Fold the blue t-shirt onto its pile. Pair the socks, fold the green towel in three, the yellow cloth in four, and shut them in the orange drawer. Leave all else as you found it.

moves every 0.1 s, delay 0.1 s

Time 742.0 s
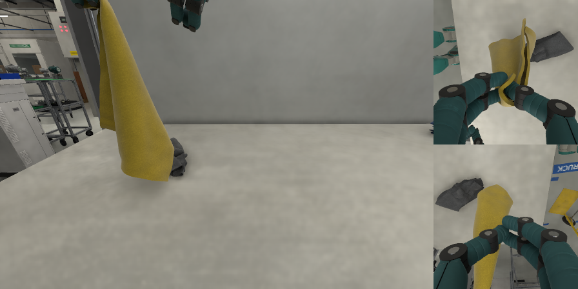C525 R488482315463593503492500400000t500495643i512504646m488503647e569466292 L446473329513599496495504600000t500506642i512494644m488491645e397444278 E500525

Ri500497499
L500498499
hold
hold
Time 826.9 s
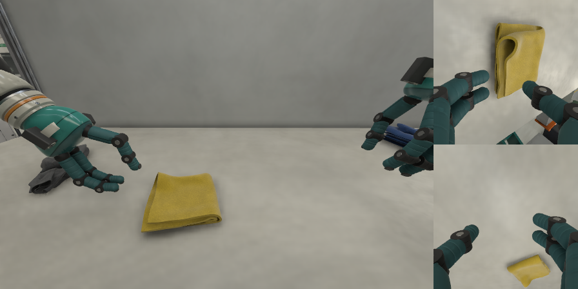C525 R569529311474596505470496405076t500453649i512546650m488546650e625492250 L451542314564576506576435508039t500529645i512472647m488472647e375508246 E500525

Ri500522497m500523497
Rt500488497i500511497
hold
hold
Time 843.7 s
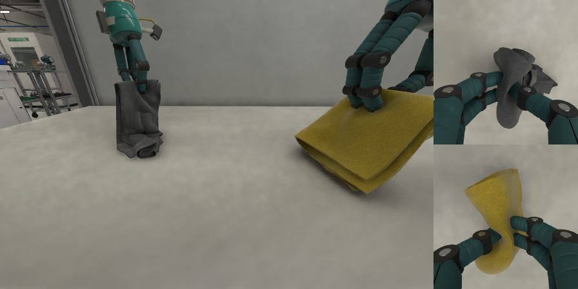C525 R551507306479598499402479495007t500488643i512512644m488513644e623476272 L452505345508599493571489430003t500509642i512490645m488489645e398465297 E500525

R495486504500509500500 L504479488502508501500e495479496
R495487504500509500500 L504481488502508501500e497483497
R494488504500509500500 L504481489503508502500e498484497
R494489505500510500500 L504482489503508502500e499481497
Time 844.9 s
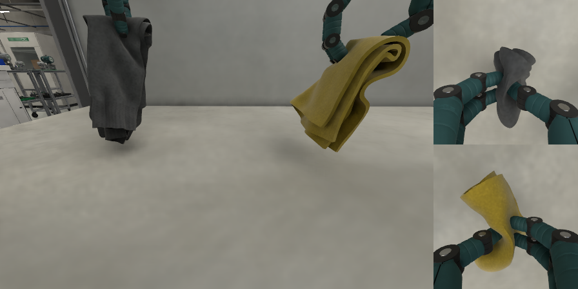C525 R542493313480597511414477546006t500489643i512512644m488513645e617466281 L457481329501600503543502410002t500509642i512490645m488489645e394444292 E500525

R491494509501515501500 L503487488502507500500m500520490
R491495509501514501500 L503487489502507500500
R491496508500514501500 L503488489502507501500e499487495
R492496509500515501500 L503490489502508501500e498484493
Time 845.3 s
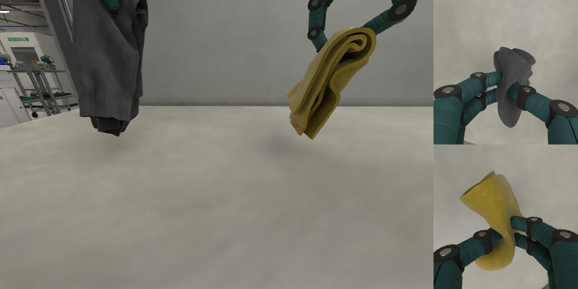C525 R538490317482597517427475563006t500489643i512512644m488513645e613464285 L458475324501600506533506406002t500508642i512490645m488489645e394441291 E500525

R491496509501515501500 L502491490502508501500e498488494
R490498509501515501500 L501492491502507501500i500521490
R490498510502514501500e490491508 L501492492502506501500
R491498510502514500500e491487507 L501493492502505500500
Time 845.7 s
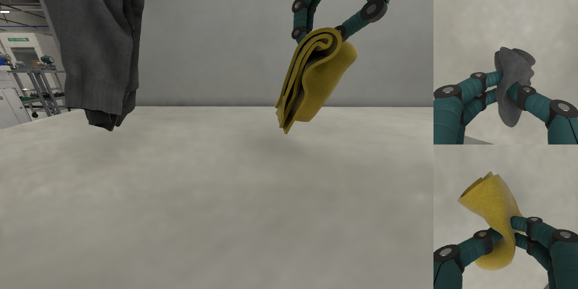C525 R535489321484597521443474578006t500489643i512512644m488513645e608463289 L459472320500600510522509403002t500508642i512490645m488489645e393436288 E500525

R491498510502514500500e489489508 L502493492502505500500
R490498511502514501500 L502493493501505501500
R490499512502513501500 L501494493501504501500
R490499512502513501500 L501495493501504500500
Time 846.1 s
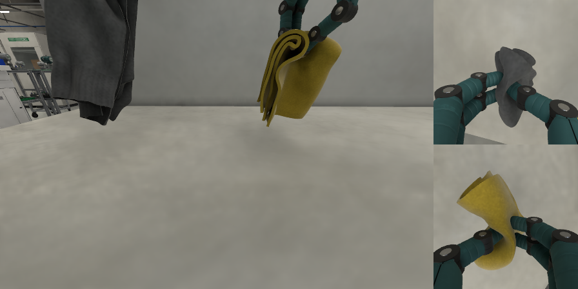C525 R530488326489596526461471587005t500489643i512511644m488513645e604459293 L460468316500599512514512402002t500508642i512490645m488489645e393434288 E500525

R489499512502514501500e485493509 L501495493501505500500
R488499512502514501500e487486507 L501495494502505501500
R489499513503513501500 L500496494502504501500
R489499514503513500500 L500497495501504501500
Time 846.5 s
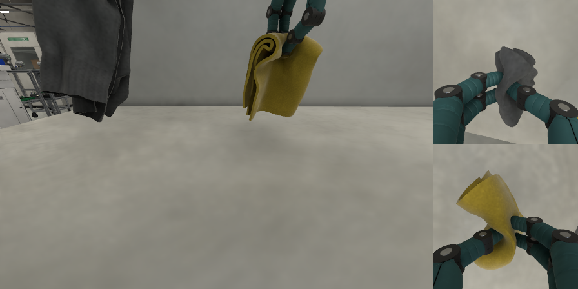C525 R526488331493595531480469593005t500490643i512511644m488513645e598456297 L460466313500599515507515401002t500508642i512490645m488489645e393433287 E500525

R489499514502514500500 L500497496501505500500
R489499513502513501500 L500498496502505500500
R493500508501508501500 L500499497t500477486
hold
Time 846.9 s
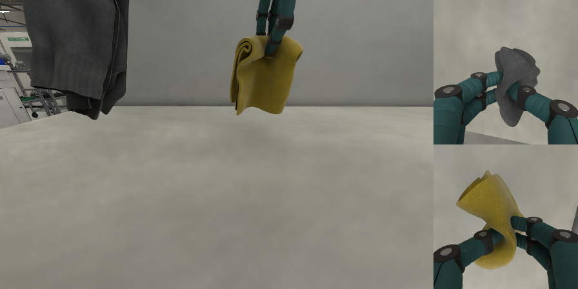C525 R521488338499594534498466594005t500490643i512511644m488513645e590454301 L460465311500599517500517401002t500508642i512490645m488489645e392433286 E500525

Lm500521490
hold
hold
hold
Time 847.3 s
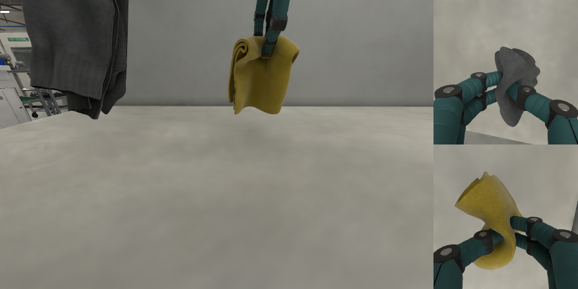C525 R520488338500594534500466594005t500490643i512511644m488513645e589454301 L460465311500598517500517402002t500508642i512490645m488489645e392433286 E500525

hold
hold
hold
hold
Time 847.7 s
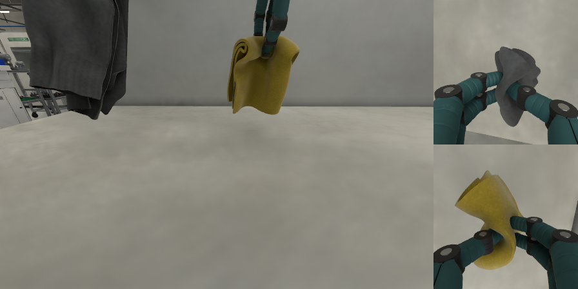C525 R520488338500594534500466594005t500490643i512511644m488513645e589454301 L460465311500598517500517402002t500508642i512490645m488489645e392433286 E500525

hold
hold
hold
hold
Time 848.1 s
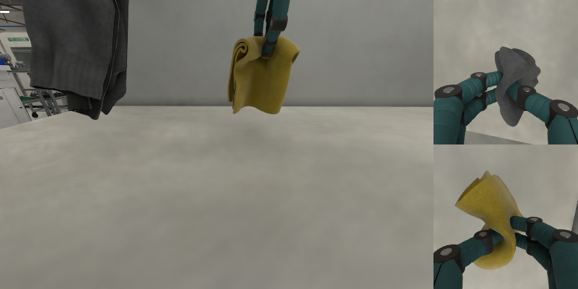C525 R520488338500594534500466594005t500490643i512511644m488513645e589454301 L460465311500598517500517402002t500508642i512490645m488489645e392433286 E500525

hold
hold
hold
hold
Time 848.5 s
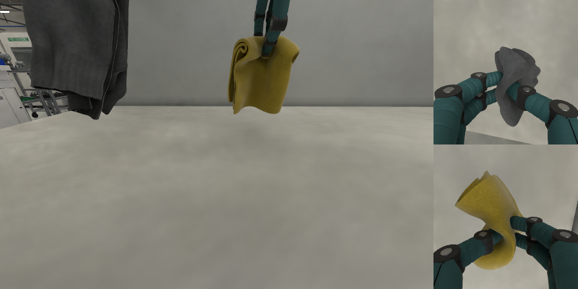C525 R520488338500594534500466594005t500490643i512511644m488513645e589454301 L460465311500598517500517402002t500508642i512490645m488489645e392433286 E500525

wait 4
B499497496
B499493490
B498488483
B496483477
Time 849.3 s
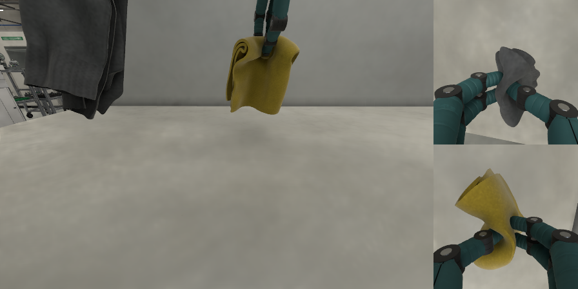C525 R520488338500594534500466594005t500490643i512511644m488513645e588454302 L460465311501598517500517402002t500508642i512490645m488489645e391433285 E500525

B495478471
B494474465
B494471460
B493468456
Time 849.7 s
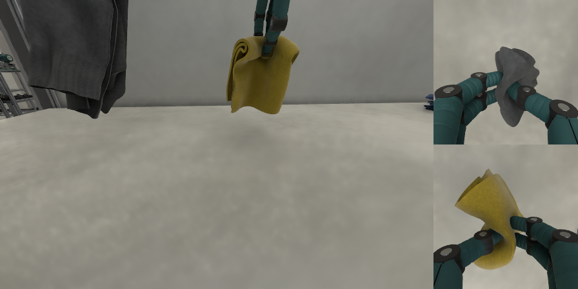C525 R520488338500594534500466594005t500490643i512511644m488513645e586454303 L460465311501598517500517402002t500508642i512490645m488489645e389433284 E500525

B492467453
B491465451
B491464450
Rm500479491 B492464450
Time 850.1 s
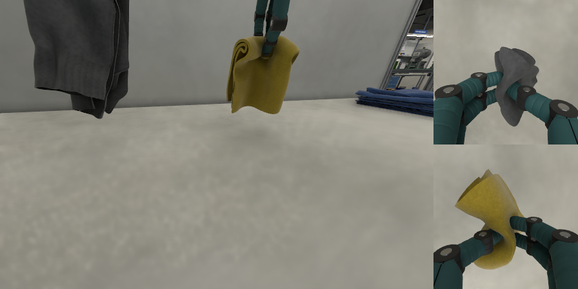C525 R520488338500594534500466594005t500490643i512511644m488512645e589454301 L460465311500598517500517402001t500508642i512490645m488490645e392433286 E500525

B492465451
B492466453
Rt500525486 B492469456
B493471459
